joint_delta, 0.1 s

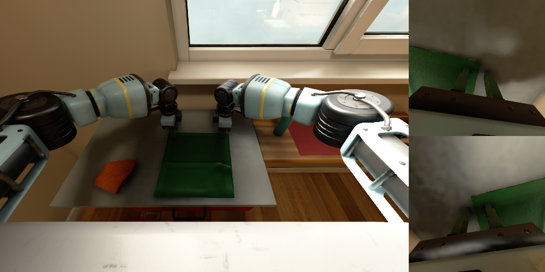R joints 108 13 -102 64 92 -77 -35, 583 -81 157, -4 -1 -100, -100 5 3, 36. L joints 108 20 -102 67 92 -76 -45, 590 138 157, -4 0 -100, 100 -4 -4, 35. Torso joints 429. Base. Head 0 52. Camera 176 0 654, 62 0 -79, 0 -100 0

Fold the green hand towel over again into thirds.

R499499500497500501499466 L498499500496499502498468 B500500500 E500500
